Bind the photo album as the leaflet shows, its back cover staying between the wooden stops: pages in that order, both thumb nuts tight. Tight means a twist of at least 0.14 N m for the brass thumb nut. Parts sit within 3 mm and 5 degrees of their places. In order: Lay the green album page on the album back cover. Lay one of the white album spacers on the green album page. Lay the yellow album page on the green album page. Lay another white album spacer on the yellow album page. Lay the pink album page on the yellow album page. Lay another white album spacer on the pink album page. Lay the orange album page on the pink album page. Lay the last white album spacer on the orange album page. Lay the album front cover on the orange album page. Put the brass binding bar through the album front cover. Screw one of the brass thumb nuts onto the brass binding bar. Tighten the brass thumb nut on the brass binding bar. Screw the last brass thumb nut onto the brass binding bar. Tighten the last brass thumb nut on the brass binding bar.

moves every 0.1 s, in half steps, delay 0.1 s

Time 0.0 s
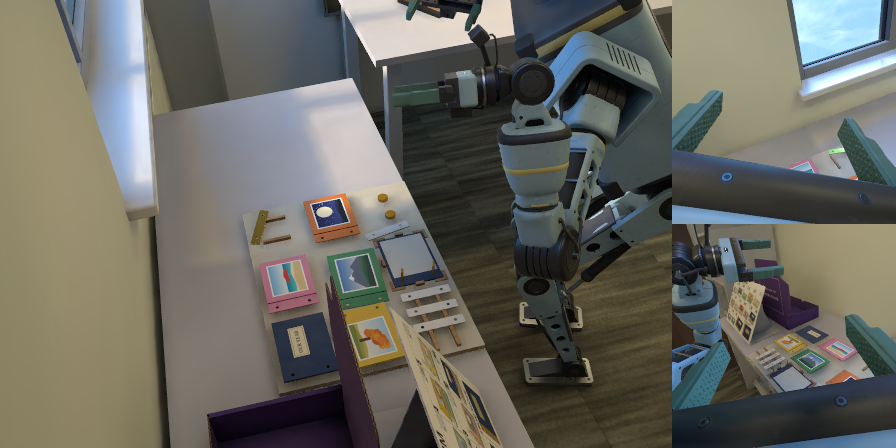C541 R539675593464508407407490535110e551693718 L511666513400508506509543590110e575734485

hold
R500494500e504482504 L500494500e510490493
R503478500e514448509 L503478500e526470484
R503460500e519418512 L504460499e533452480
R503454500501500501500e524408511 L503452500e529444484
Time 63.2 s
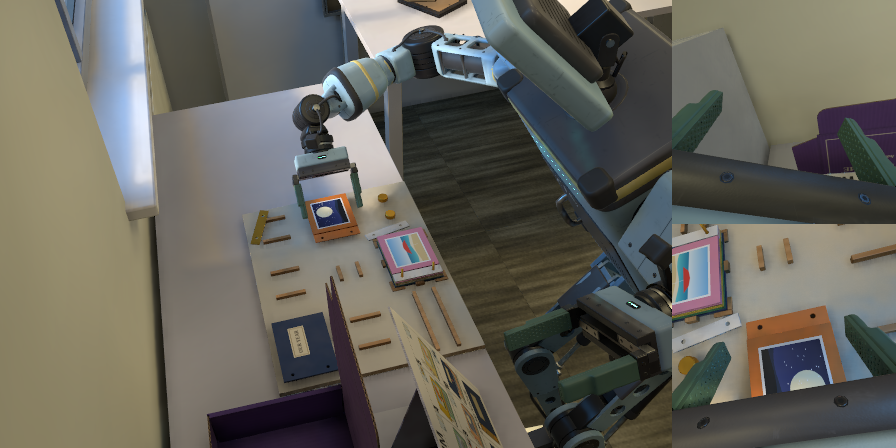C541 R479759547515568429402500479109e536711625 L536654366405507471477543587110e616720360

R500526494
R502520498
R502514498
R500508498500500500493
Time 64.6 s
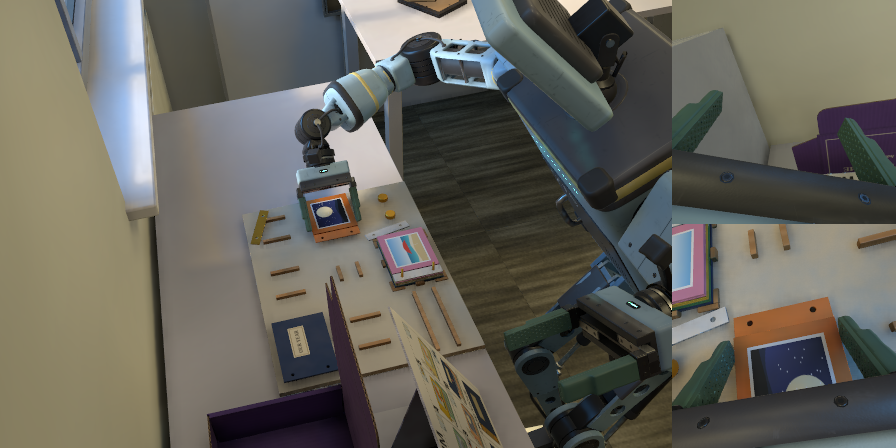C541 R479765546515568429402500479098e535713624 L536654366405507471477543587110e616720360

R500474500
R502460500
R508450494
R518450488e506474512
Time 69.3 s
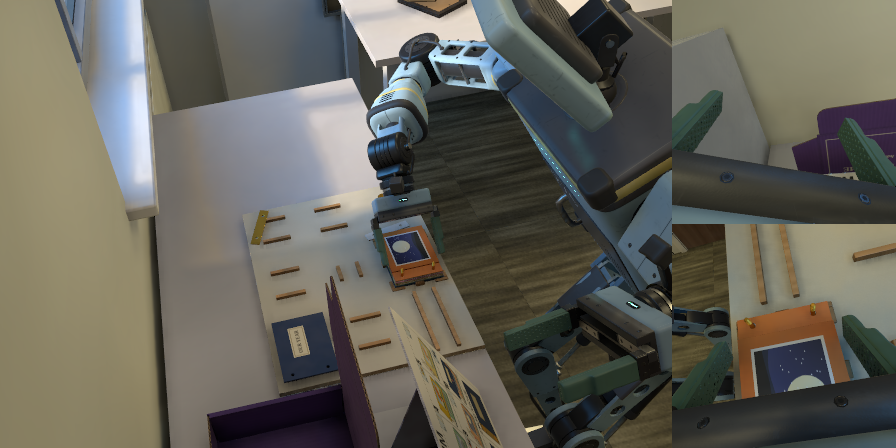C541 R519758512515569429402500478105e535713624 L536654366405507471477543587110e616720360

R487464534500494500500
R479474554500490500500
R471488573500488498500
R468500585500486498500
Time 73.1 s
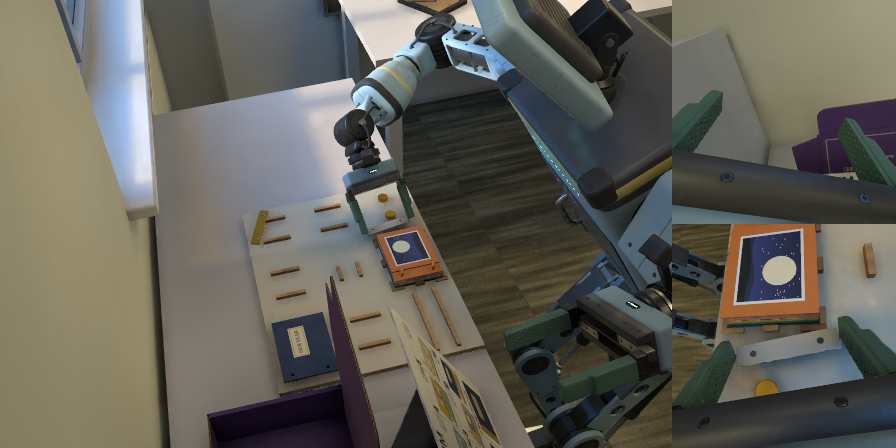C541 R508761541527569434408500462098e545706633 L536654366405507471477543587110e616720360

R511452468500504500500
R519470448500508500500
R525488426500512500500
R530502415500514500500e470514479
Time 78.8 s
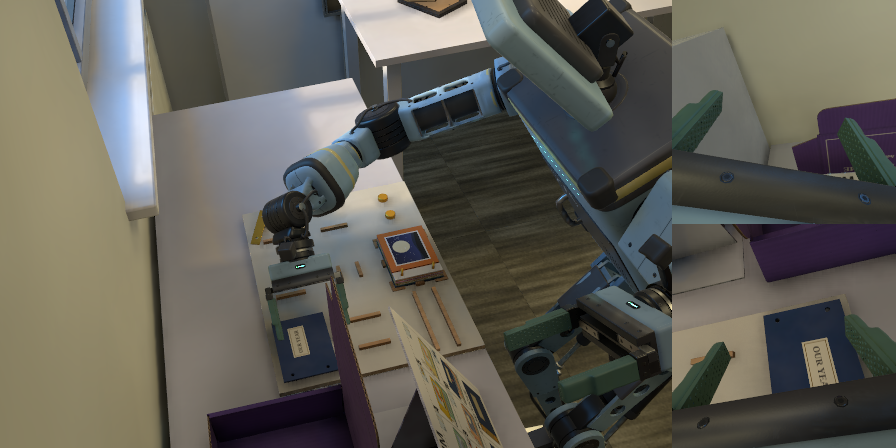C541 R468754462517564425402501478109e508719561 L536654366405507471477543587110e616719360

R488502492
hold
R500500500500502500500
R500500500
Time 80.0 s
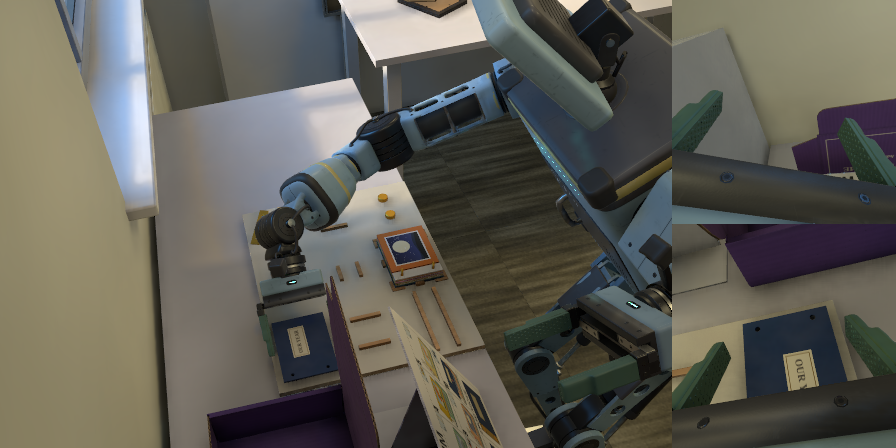C541 R466760458516564425402500479109e509721557 L536654366405507471477543587110e616720360

R502526496
R500520498
R500512498
R500508500500500500493
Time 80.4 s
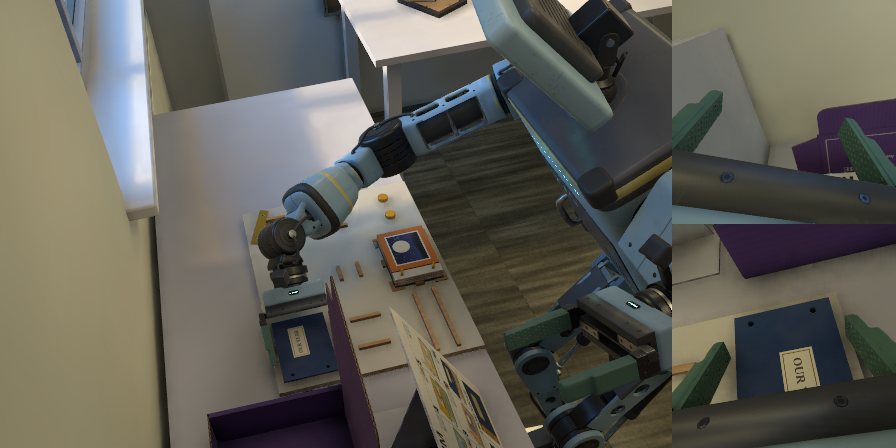C541 R466765458516564425402500479109e510723555 L536654366405507471477543587110e616720360

hold
R500500500500500500493
R500500500500500500493
hold
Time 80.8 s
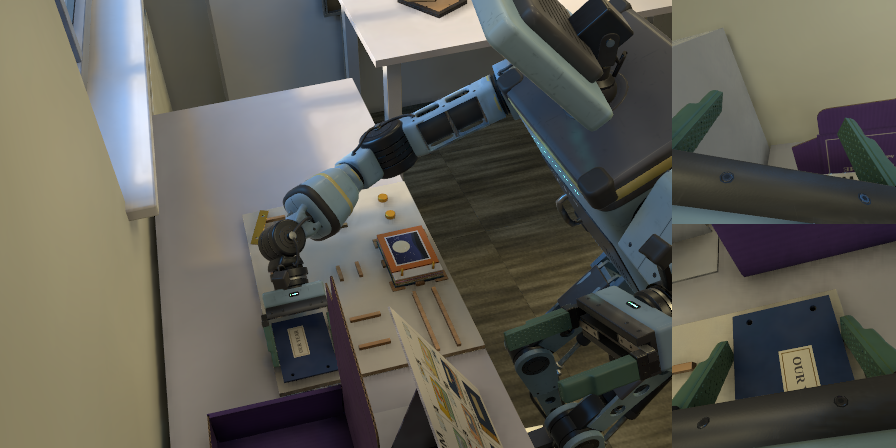C541 R466765458516564425402500479100e510723555 L536654366405507471477543587110e616720360

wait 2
R500494500500500500493
R500486500
R500468500
R502454502
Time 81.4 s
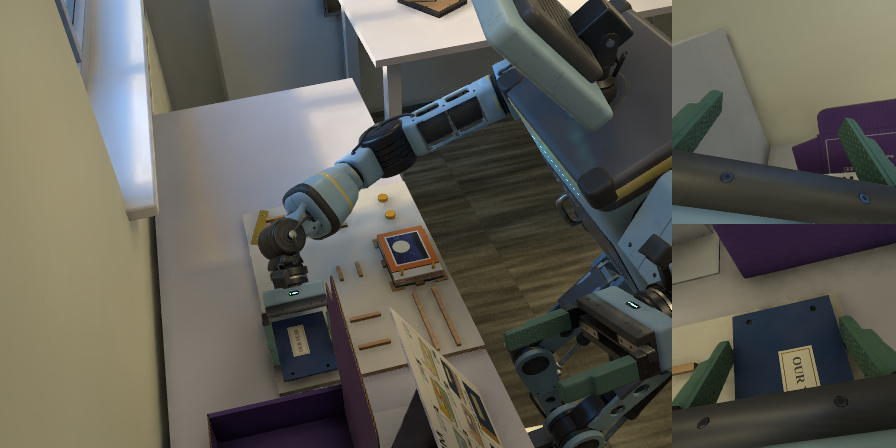C541 R466763458516564425402500479100e509722556 L536654366405507471477543587110e616720360

R510446512
R521450528
R539464551
R555484569
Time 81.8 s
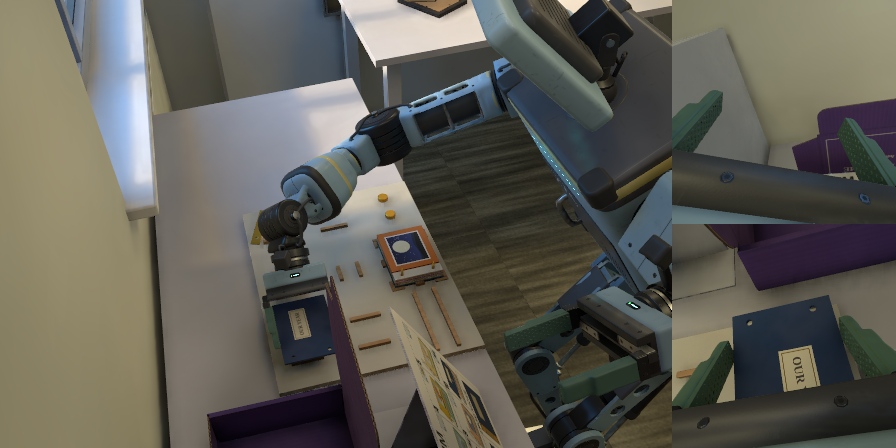C541 R470753462516564425402499479100e508719567 L536654366405507471477543587110e616720360

R564500581
R568504583
R570506585
R570504585e538494601
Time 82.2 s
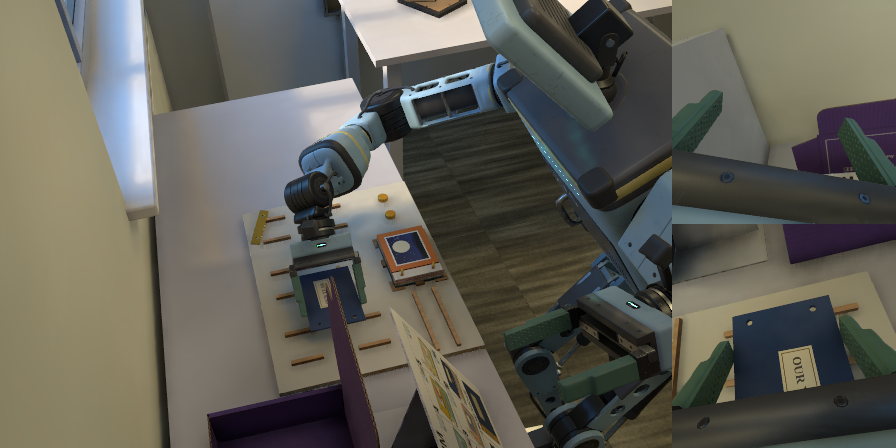C541 R484752479516564425402500479100e514721590 L536654366405507471477543587110e616720361

R570506585
R570506585
R570506585
R568504585
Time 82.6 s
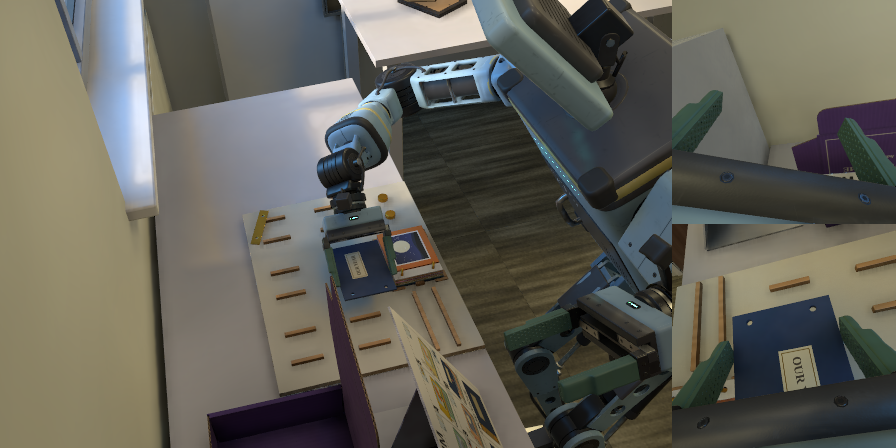C541 R499753497516564425402500479100e525719611 L536654366405507471477543587110e616720360

R568506583500498500500
R566506581
R555504567
R539502549
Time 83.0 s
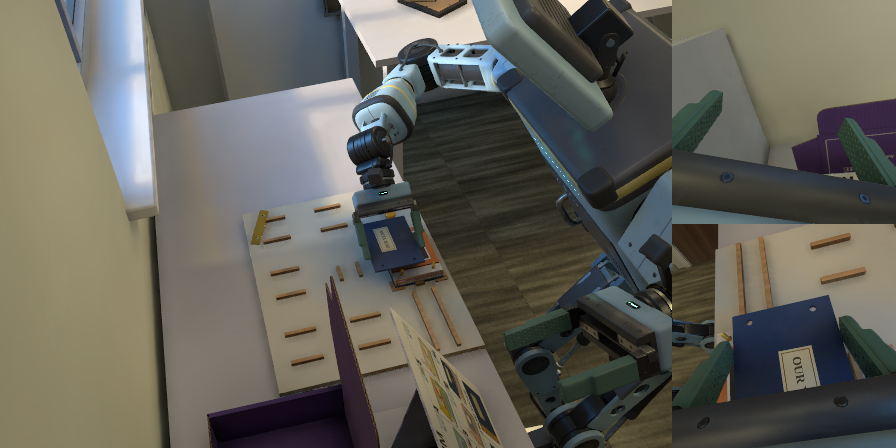C541 R513754515516564425402499479100e539713627 L536654366405507471477543587110e616720361

R523502528
R512502514
hold
hold
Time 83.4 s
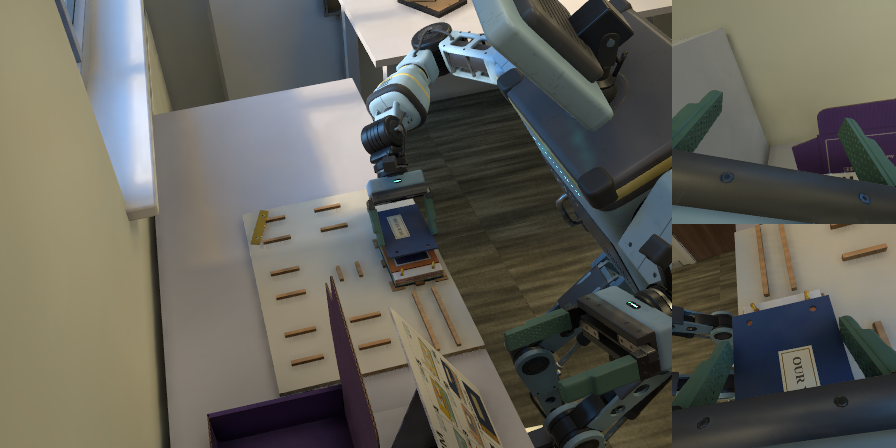C541 R518754520516564425402500478100e543711630 L536654366405507471477543587110e616720360

hold
R500502494500500500490
R502502488
R504504478
R505506472502500500500
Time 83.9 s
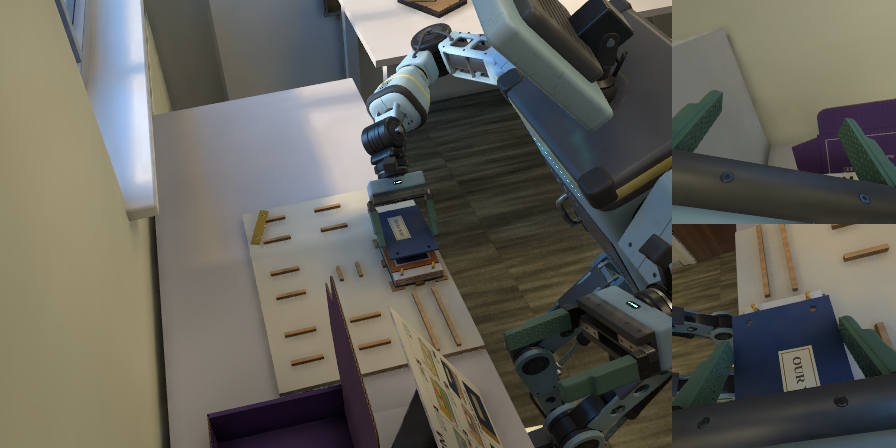C541 R518755518517564425402500478099e541712628 L536654366405507471477543587110e616720360

R505508470e478508484
R504508474
R504510484
R502512494500502500500
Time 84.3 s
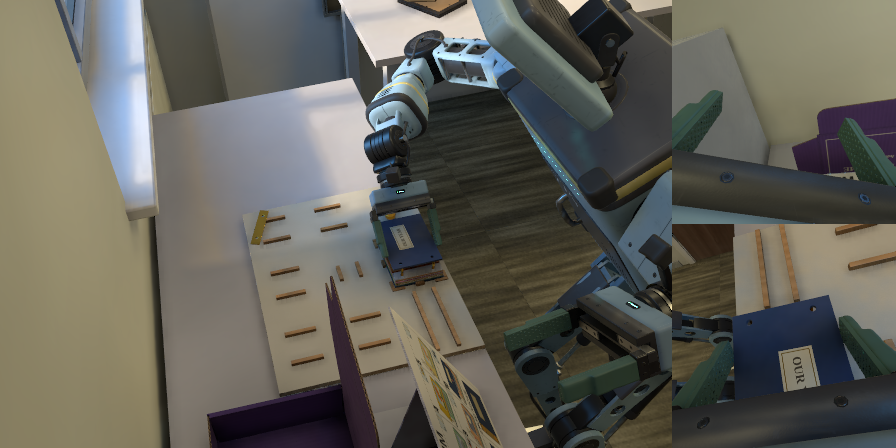C541 R519756512517564425402500478099e537714625 L536654366405507471477543587110e616720360

R502508498
R500504500
R500502500
hold
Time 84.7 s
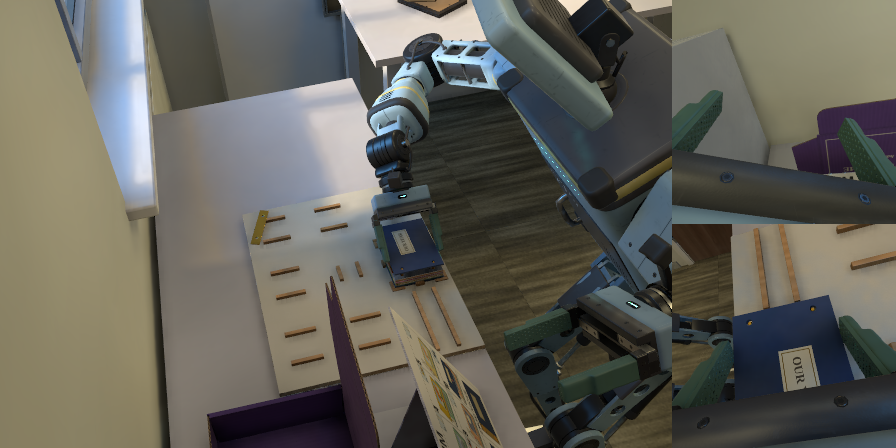C541 R519758512516564425402500479099e537715625 L536654366405507471477543587110e616720360

hold
R500502500
R500506500
R500508500
R500508500
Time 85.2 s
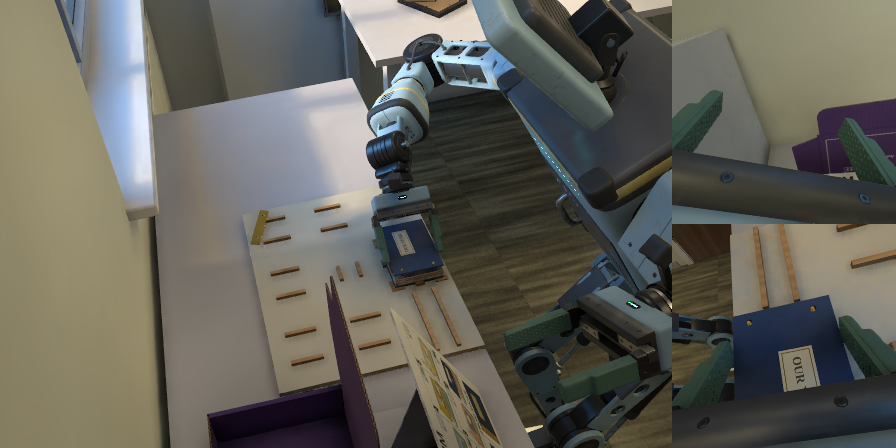C541 R519759512516564425402500479099e537715625 L536654366405507471477543587110e616720360

R500506500
R500506500500500500510
R500504500500500500504
hold
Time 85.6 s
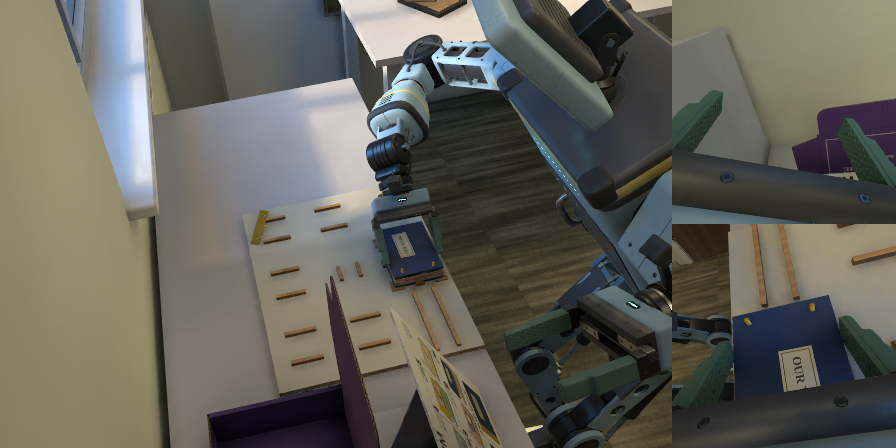C541 R519760512516564425402500479109e538716625 L536654366405507471477543587110e616720360

hold
R500498500
R500492500
R498482500500500500503
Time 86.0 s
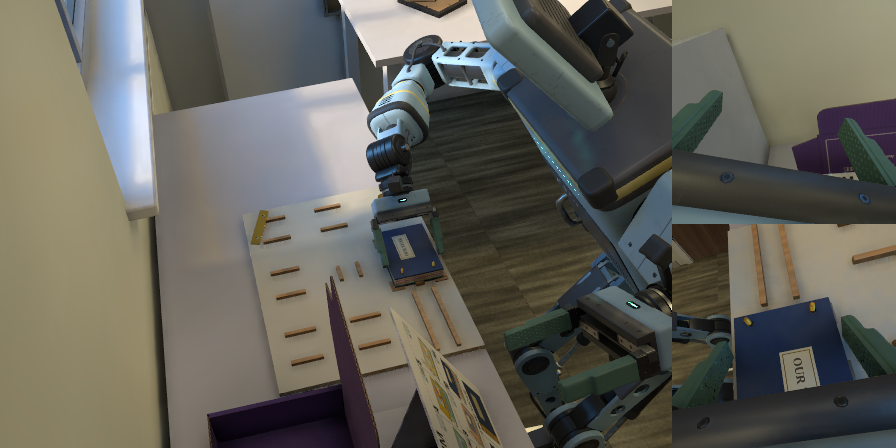C541 R519760512516564425402500479103e538716625 L536654366405507471477543587110e616720360

R488468504502506500500
R474462510502516502504
R452468519502532504500
R431482527502546502500
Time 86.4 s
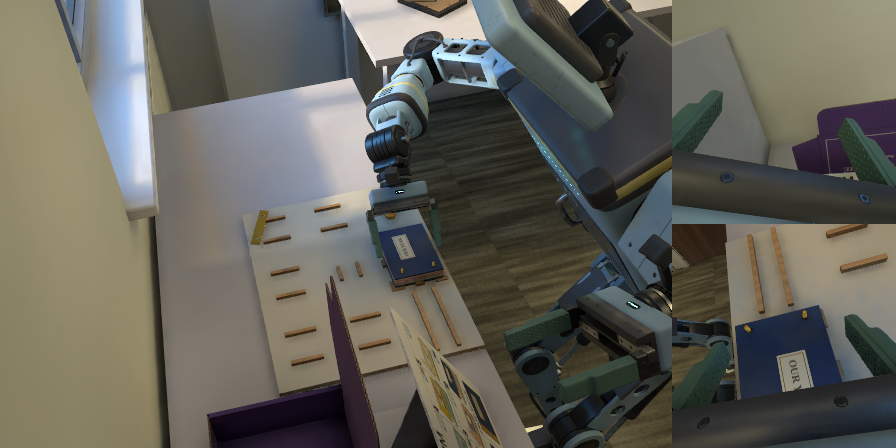C541 R515754513509565425401499487109e539712627 L536654366405507471477543587110e616720360

R417492532504554502500
R411498536504558504500
R407500538504562504500
R409502538506562502500
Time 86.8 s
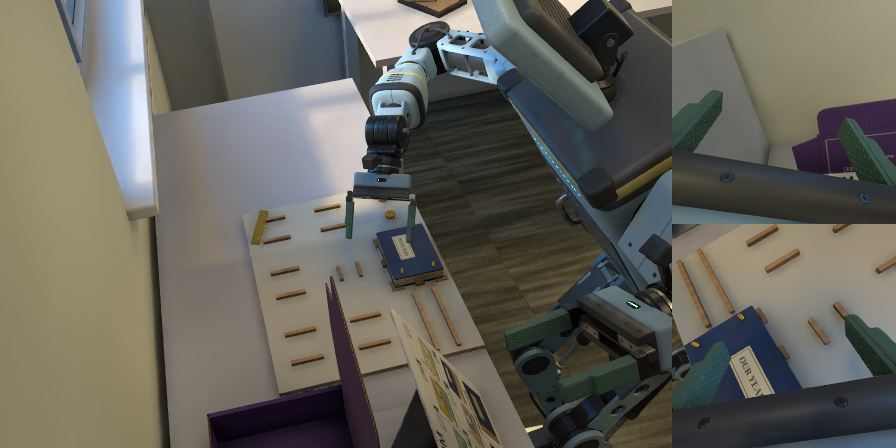C541 R498752521478567429404497527109e541709630 L536654366405507471477543587110e616720360

R409502540506562502500
R411502542506562502500
R413500544506562500500e478516480
R413502544506562500500e471518471
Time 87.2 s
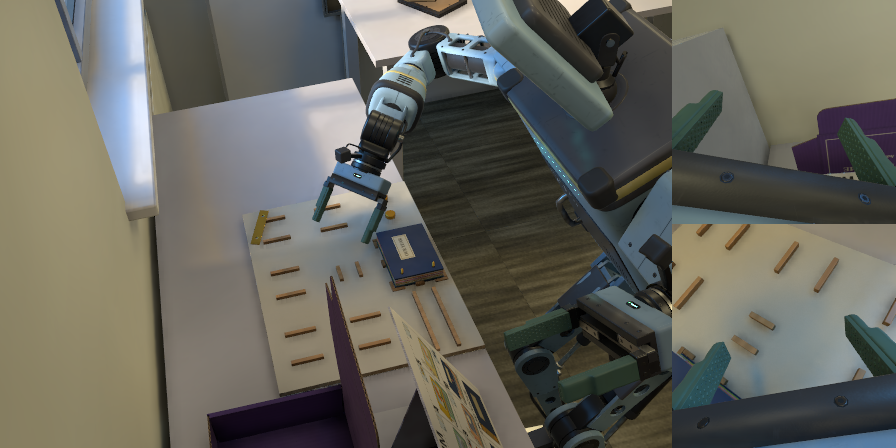C541 R479752529450569448425495566109e539713627 L536654366405507471477543587110e616720360

R413502546506562500500
R417502544506562498500
R419502544506562498500
R419502544506562498500
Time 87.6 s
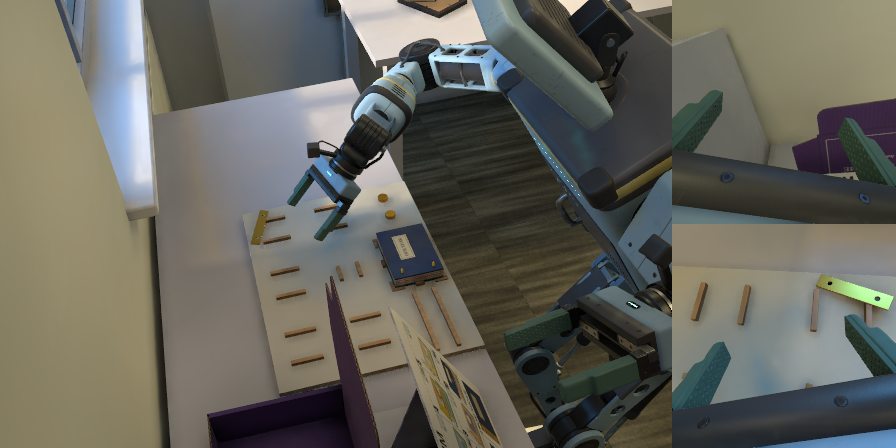C541 R460752539433571478461493592109e531718618 L536654366405507471477543587110e616720360

R423502545506560496500
R429502543504556496500
R443502535504548496500
R460502525504536496500
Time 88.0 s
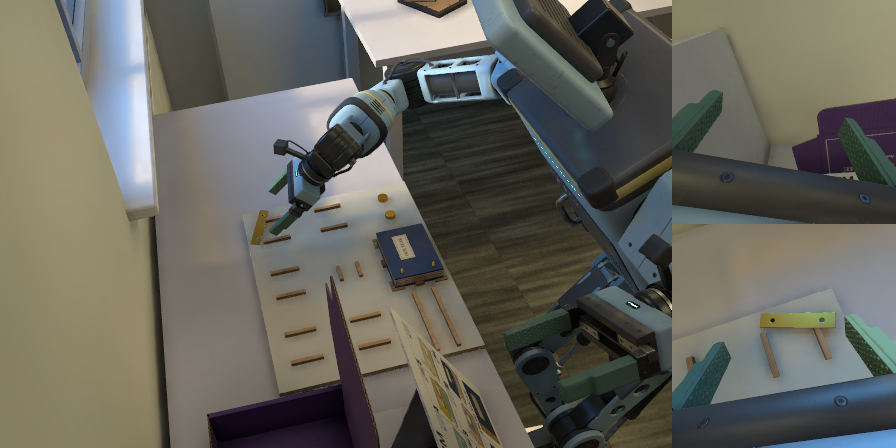C541 R444752548432573509503491600109e522721606 L536654366405507471477543587110e616720360

R476502514502522498500
R490502506e490494490
hold
hold
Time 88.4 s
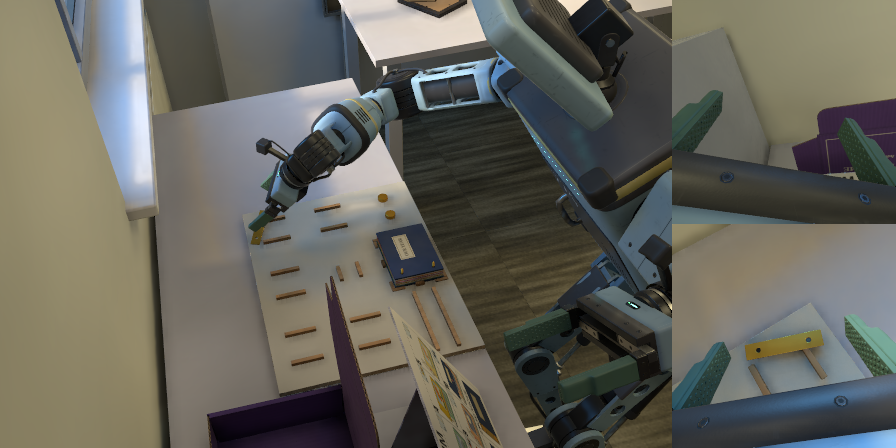C541 R439753551435573519516489598109e520720603 L536654366405507471477543587110e616720360

R500500500
hold
R500502500
R498506500
R496514500500500502500
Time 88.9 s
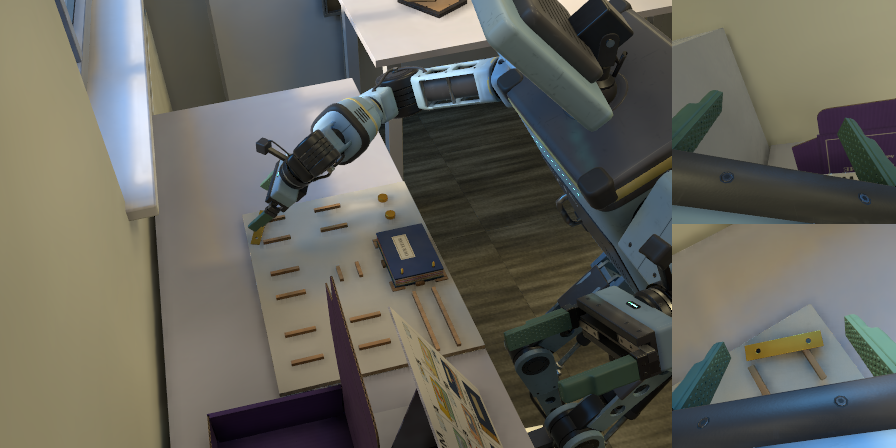C541 R439753551435573519516489598109e520721603 L536654366405507471477543587110e616720360

R492524500500500504500
R490534498500500504500
R490538498500498504500
R490536498500498504500
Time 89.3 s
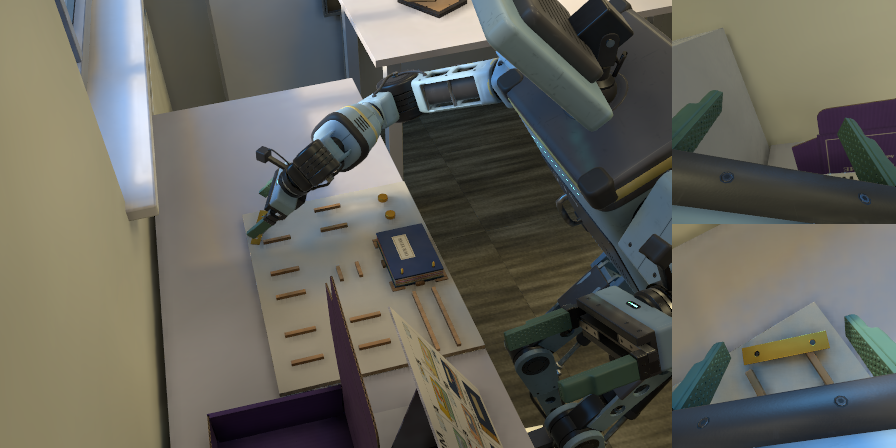C541 R437760551433572518516490598109e521723602 L536654366405507471477543587110e616720360

R494530500
R498522500
R500514500
R500508498500500502493
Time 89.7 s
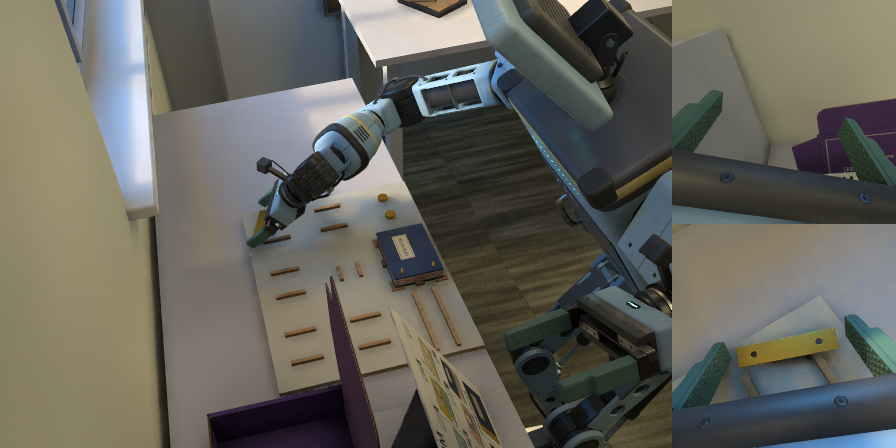C541 R436765551432571518516490598109e521725601 L536654366405507471477543587110e616720360

R500504500
R500502500500500500493
hold
R500500500500500500493
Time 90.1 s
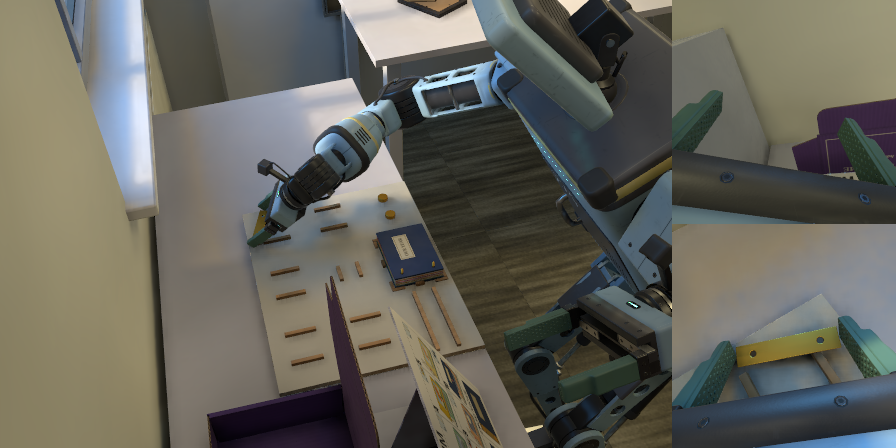C541 R436765550432571518516490598098e521726601 L536654366405507471477543587110e616720360

hold
R500500500500500500493
R500496500
R500486500
R500468500
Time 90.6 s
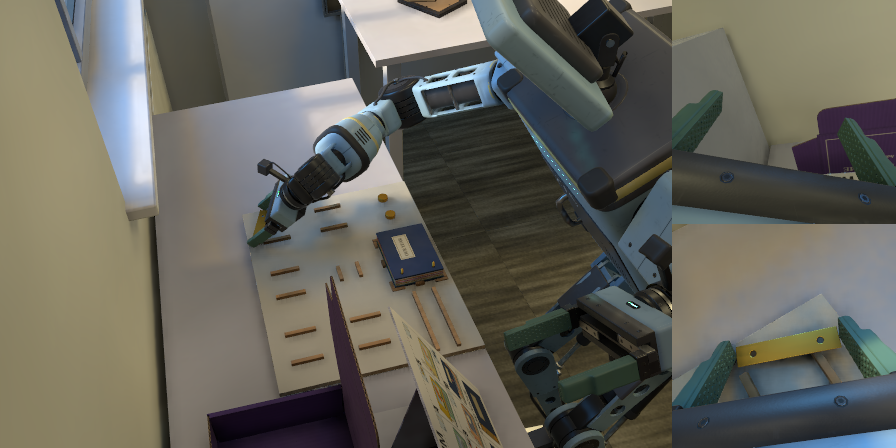C541 R436764550432571518516490598098e521725601 L536654366405507471477543587110e616720360

R502450500500498500500
R510442494498492500500
R522444486498484498500
R543460473498468498500
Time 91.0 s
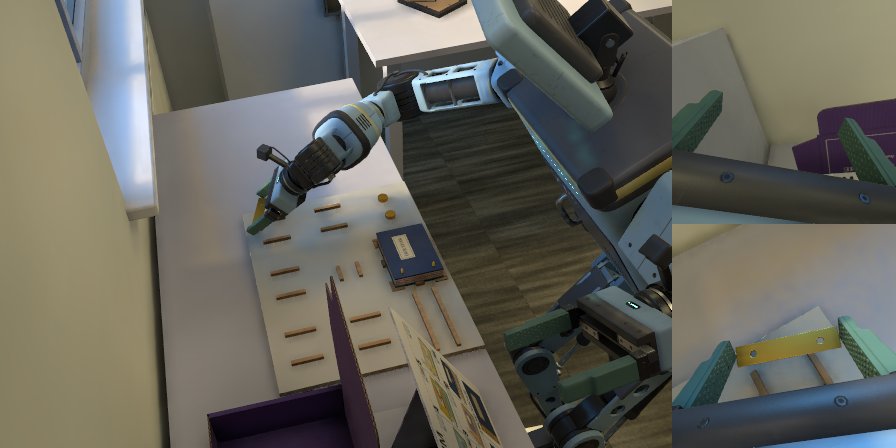C541 R439753549431571513510491599098e521721604 L536654366405507471477543587110e616720360

R561482463498454496500
R575498457498446496500
R581502454496442496500e535480553
R585506452496440494500e535478549
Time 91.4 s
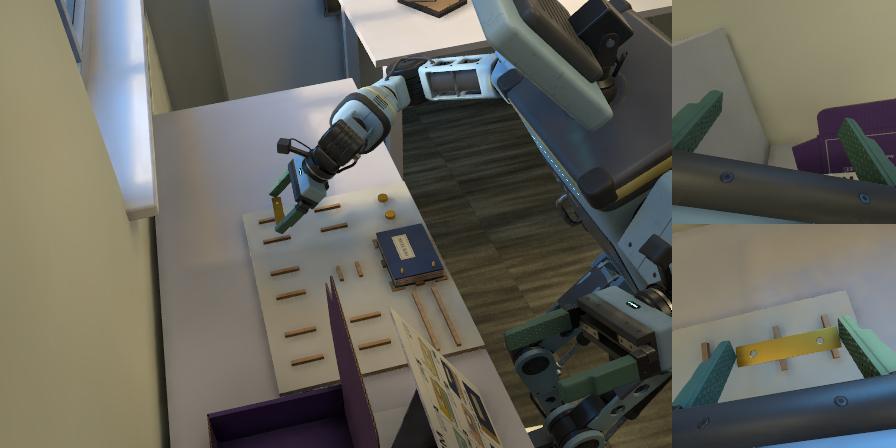C541 R454751540432573487473492596098e528718615 L536654366405507471477543587110e616720360

R587506452498440494500e531478543
R589506450498438494500
R589506452498438494500
R589506454500438494500
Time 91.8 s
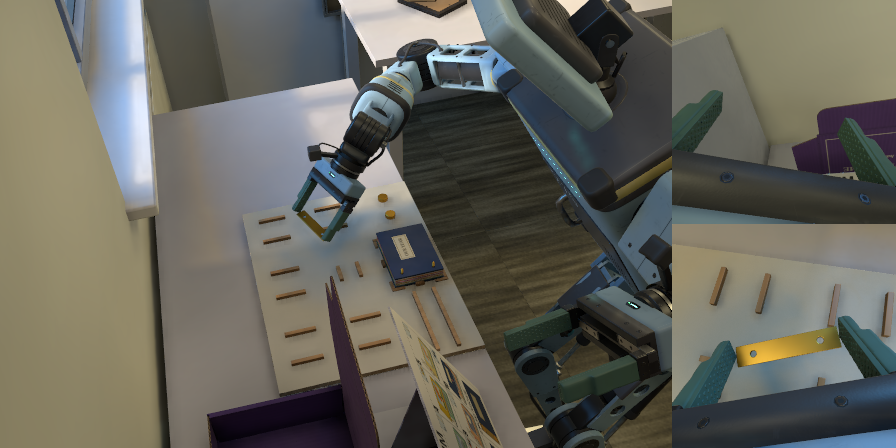C541 R473752530448575459434495575098e534714622 L536654366405507471477543587110e616720360

R591508454500440494500
R593506454500440494500
R595506456500438494500
R595506458502438496500
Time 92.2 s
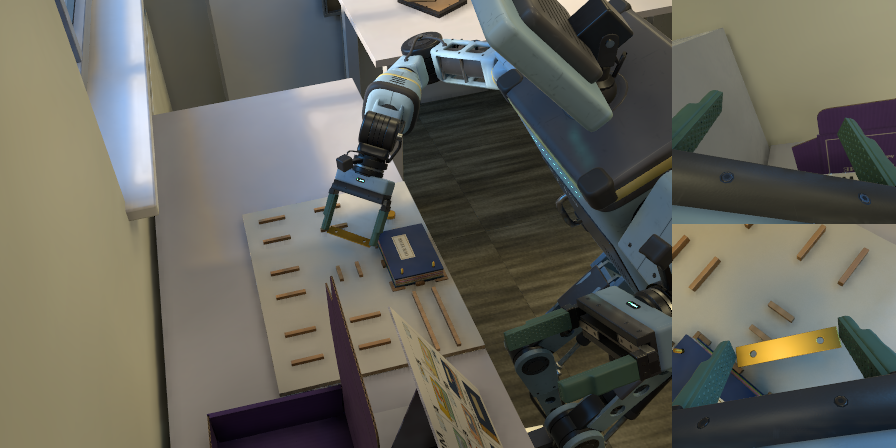C541 R493753521473577442408497539098e536713624 L536654366405507471477543587110e616720360

R593506460502440496500e486498488
R591504460502440496500
R587504464502444496500
R573504471502454496500
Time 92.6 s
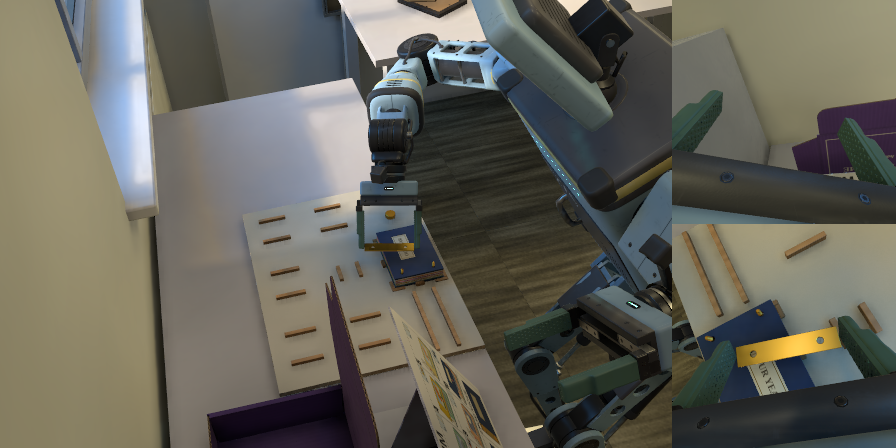C541 R512754513501578437400498496098e532714621 L536654366405507471477543587110e616720360

R554502481504464496500
R530500489502478498500
R512500494
R504502498500498500500
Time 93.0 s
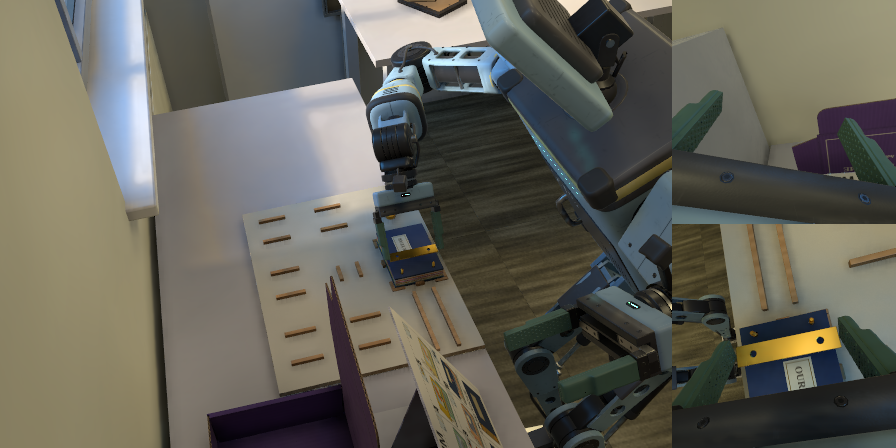C541 R520754510513579440402500479098e529715618 L536654366405507471477543587110e616720360

hold
hold
hold
R500500496500500500490
R502502492
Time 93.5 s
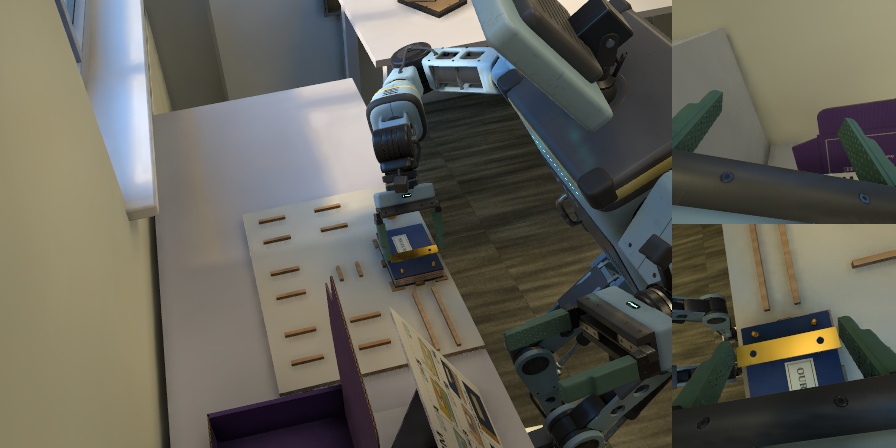C541 R520755509513579440402500478098e529716617 L536654366405507471477543587110e616720360

R504504484502500502500
R504504478504502502500
R504506478504502502500
R504510484
